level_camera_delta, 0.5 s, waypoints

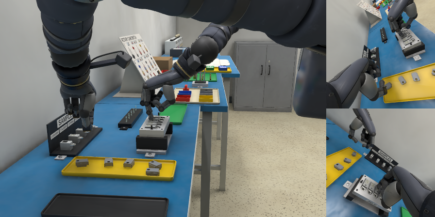R -31 248 868, -18 98 -2, -98 -17 13, 0, tips 21 44 80, 17 49 125, 6 43 74, -10 40 66, -22 39 60. L -174 241 730, 0 100 0, 13 0 -99, 10, tips 18 -29 107, 17 -65 108, 6 -44 74, -10 -41 66, -21 -39 59. Base. Camera 331, 0 26 97, 100 1 0

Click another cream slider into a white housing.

R500515487500500500501t500500500i500499500m500500500r500500500l500500500 L501500499500500500501t500500500i500500500m500499499r500500500l500500500 B500500500
